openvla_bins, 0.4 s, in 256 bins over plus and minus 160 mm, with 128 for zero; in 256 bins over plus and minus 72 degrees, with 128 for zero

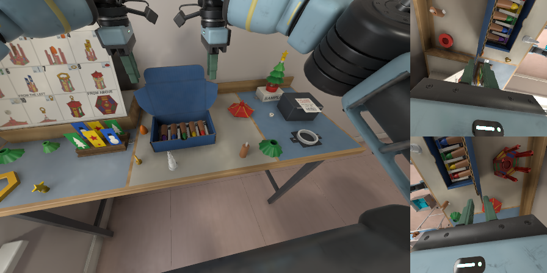R 21 -204 439, 0 67 74, -19 -73 66, 22. L -208 -179 405, -1 66 75, 20 73 -65, 22. Base. Camera 394, 0 -67 -74

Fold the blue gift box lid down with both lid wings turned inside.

130 145 150 128 129 129 1 128 145 149 128 129 129 51 128 128 128
